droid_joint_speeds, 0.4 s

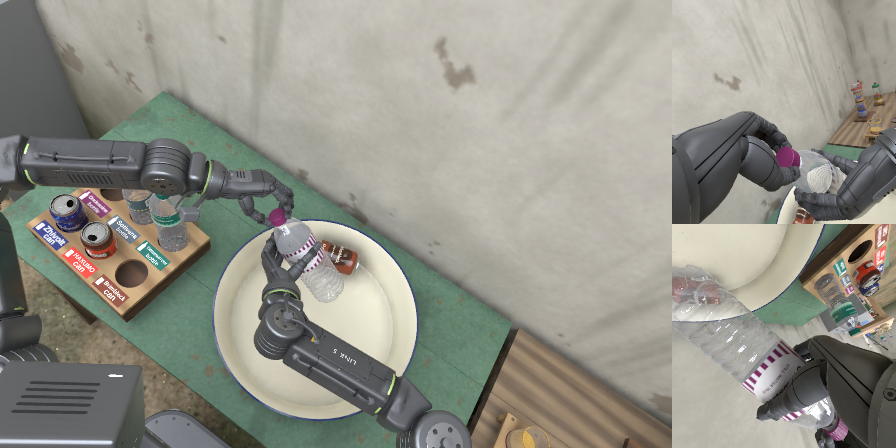R joints 89 30 -85 127 23 -67 -46, 524 27 320, 100 3 6, 1 79 -61, 59, tips 15 3 106, 18 77 107, 4 72 106, -10 73 103, -23 75 92. L joints 121 58 -104 115 108 -26 26, 504 75 394, 11 -59 -80, -74 48 -46, 23, tips 13 -21 104, 17 -56 105, 3 -57 105, -11 -51 102, -23 -53 92. Torso joints 664. Base. Camera 141 -131 1119, 49 14 -86, 54 -82 18

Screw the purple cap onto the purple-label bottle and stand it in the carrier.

[0.00, 0.00, 0.00, 0.01, 0.00, 0.00, 0.00, 0.46, 0.000, 0.000, 0.000, 0.000, 0.000, 0.000, 0.000, 0.000, 0.000, 0.000, 0.000, 0.000, 0.000, 0.001, 0.000, -0.85, -0.41, 1.05, -0.78, 0.91, -1.26, -2.49, 0.90, 0.000, 0.000, 0.000, 0.000, 0.000, 0.000, 0.000, 0.000, 0.000, 0.000, 0.000, 0.000, 0.000, 0.000, 0.000, 0.000, 0.000, 0.000, 0.000]
